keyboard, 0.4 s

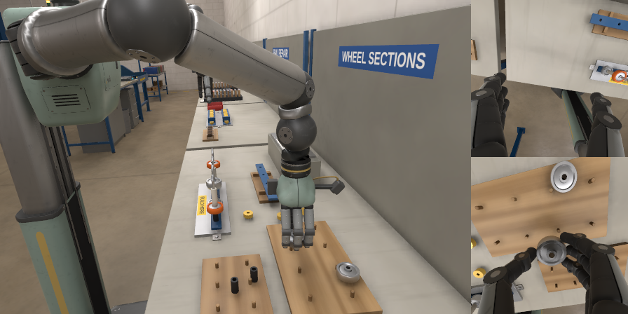R 112 389 549, 1 100 0, -7 0 -100, 44, tips 0 -29 145, 23 25 146, 0 33 147, -23 26 146. L -127 186 1242, 0 100 0, 18 0 -98, 126, tips 0 76 145, 23 -74 147, 0 -74 147, -23 -74 147. Base. Camera 488, -2 35 94, 100 5 0

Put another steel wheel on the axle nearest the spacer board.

R> a59 r41 w55 e1 x15 thumb 0 -1 0 index 0 1 0 middle 0 2 0 ring 0 1 0
